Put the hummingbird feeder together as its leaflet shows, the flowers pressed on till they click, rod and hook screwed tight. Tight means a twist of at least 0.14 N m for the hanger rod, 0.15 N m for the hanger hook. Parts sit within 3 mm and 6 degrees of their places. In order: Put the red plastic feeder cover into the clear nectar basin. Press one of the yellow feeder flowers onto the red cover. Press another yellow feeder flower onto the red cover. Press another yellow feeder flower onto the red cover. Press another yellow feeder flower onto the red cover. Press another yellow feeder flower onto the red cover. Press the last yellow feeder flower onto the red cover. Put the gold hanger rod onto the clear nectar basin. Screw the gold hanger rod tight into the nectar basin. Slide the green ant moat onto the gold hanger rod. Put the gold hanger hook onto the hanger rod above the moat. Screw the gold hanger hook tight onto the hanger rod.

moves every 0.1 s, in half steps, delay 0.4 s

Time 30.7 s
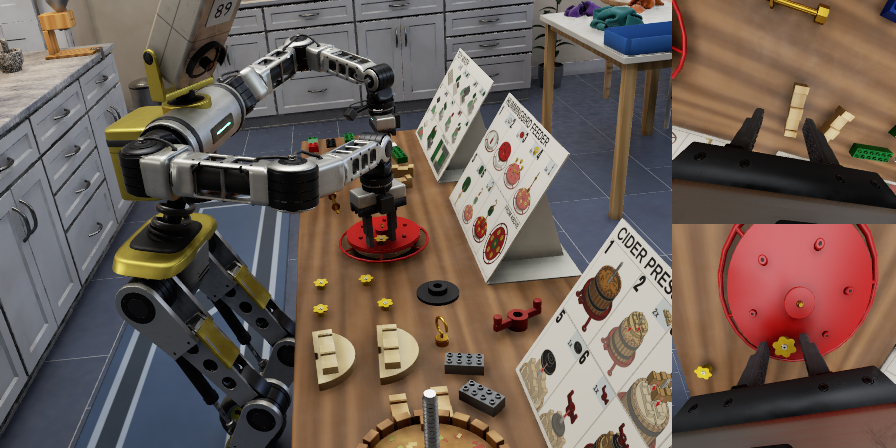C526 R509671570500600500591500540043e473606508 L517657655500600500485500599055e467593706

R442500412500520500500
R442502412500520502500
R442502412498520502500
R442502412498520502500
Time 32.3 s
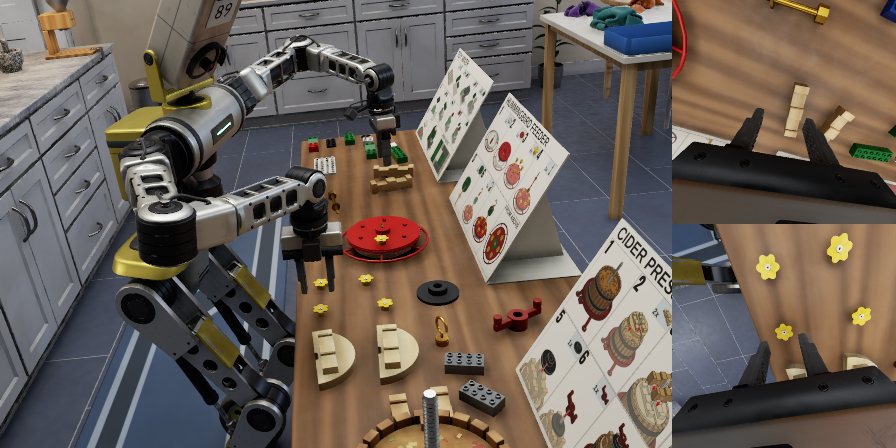C526 R477667520500600500600500502041e430604465 L517657655500600500485500599055e467593707

R500548498
R500554498
R500544498
R500528500
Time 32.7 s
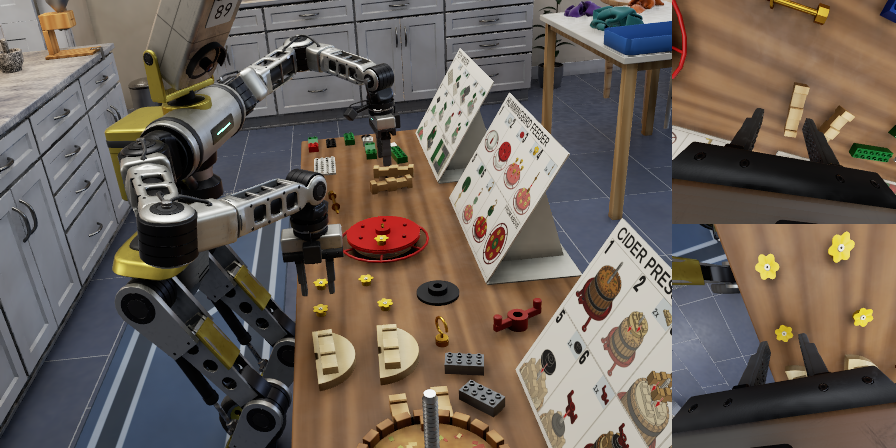C526 R477669520500600500600500502041e430604465 L517657655500600500485500599055e467593707

R500512500
R500504500
hold
R500500500500500500460
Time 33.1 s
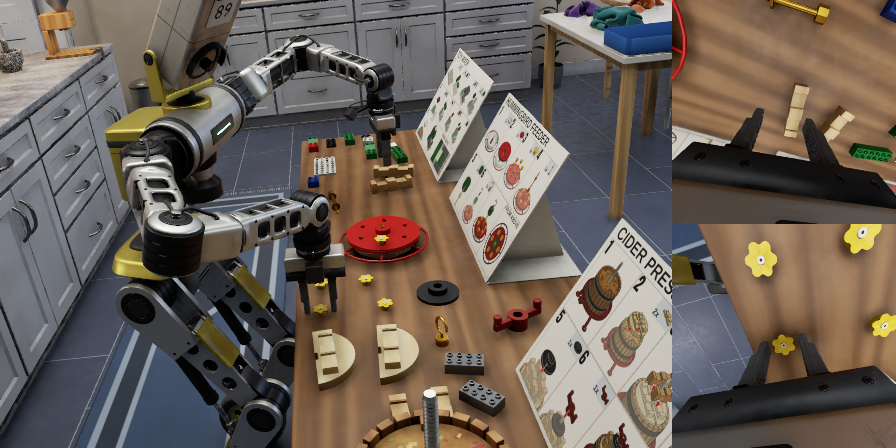C526 R477679519500600500600500502041e431608466 L517657655500600500485500599055e467593706

hold
hold
hold
hold
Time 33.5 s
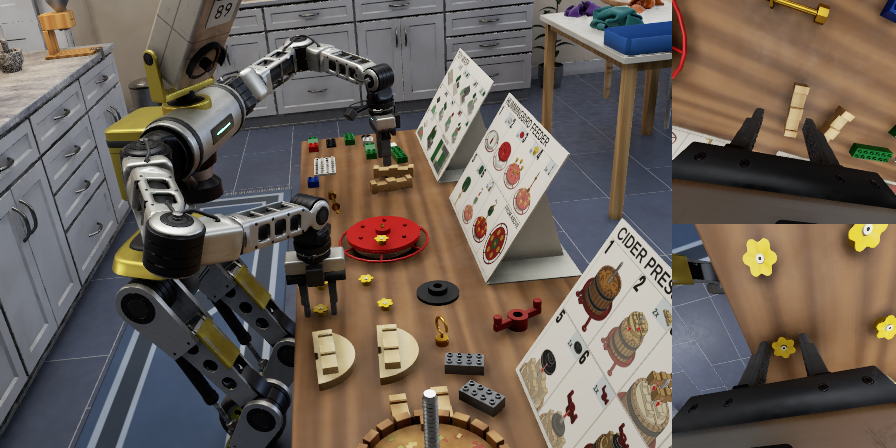C526 R477680519500600500600500502040e431609466 L517657655500600500485500599055e467593706

hold
R500486500
R500468500
R502442502
R503424508
R512428533500494500500e533468512
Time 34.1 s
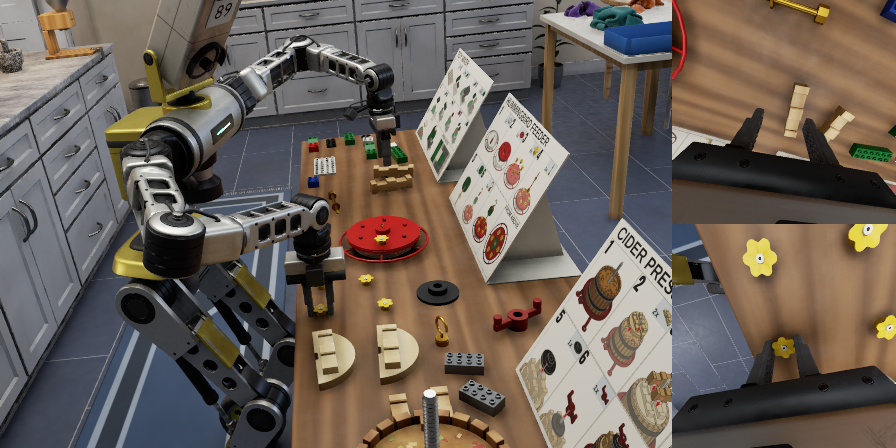C526 R476680519500600500600500502028e431609466 L517657655500600500485500599055e467593706

R522444563498488500500e564472530 Le500496500
R532470584498482500500e589482548
R534490594500482500500
R537498598502482500500
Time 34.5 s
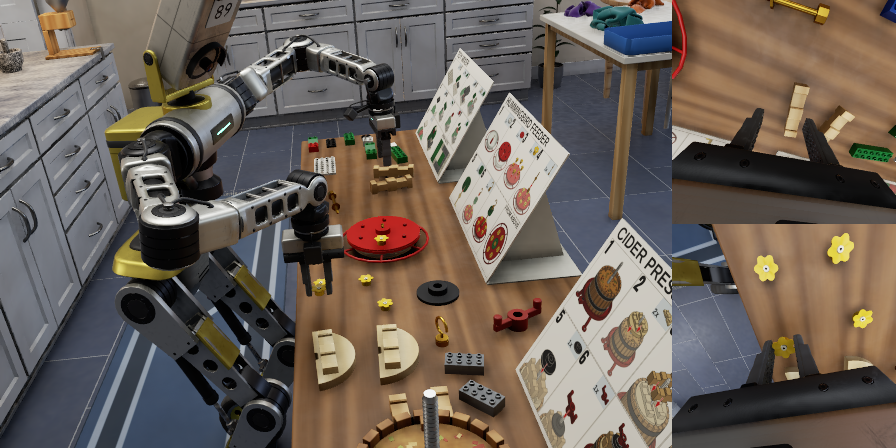C526 R477669520500600500600500502028e430605466 L517657655500600500485500599055e467593706

R537502598502480500500
R535502598502480500500
R535500598500482500500
R537500598500482500500
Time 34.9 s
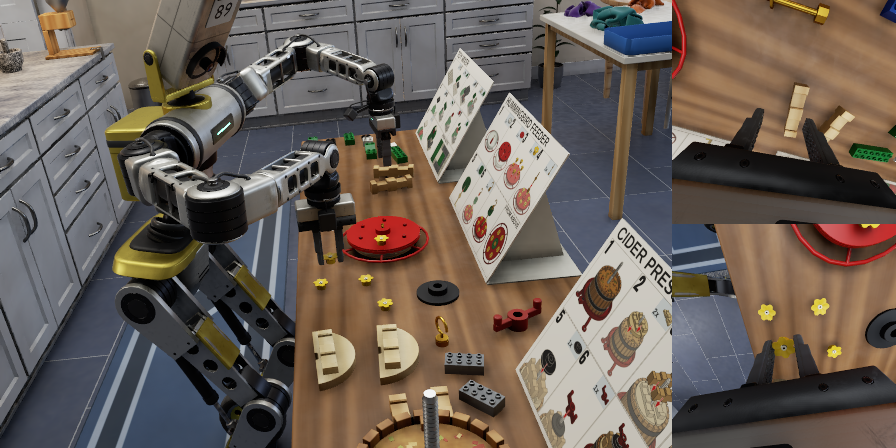C526 R484661539500600499599500515028e447601475 L517657655500600500485500599055e467593706

R536502596502482498500
R532508588502482498500
R527516574502484498500
R517526545
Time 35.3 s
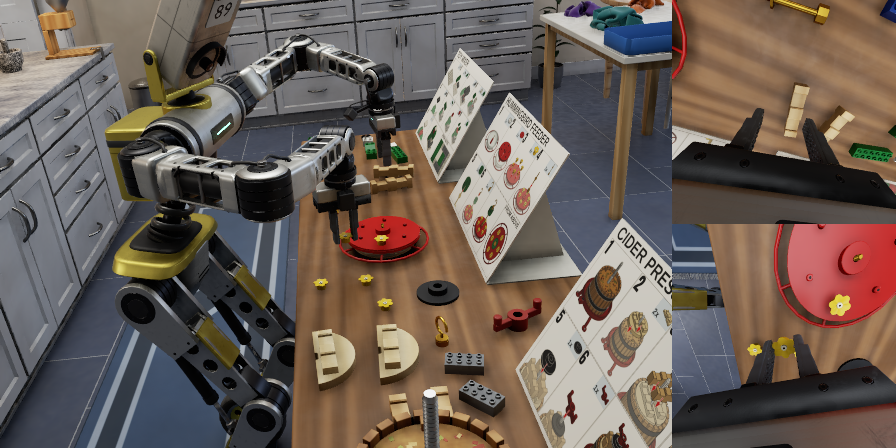C526 R492661560499600499596501529028e464601491 L517657655500600500485500599055e467593706

R507530514500498500500
R502520500
R500506500
L500500500
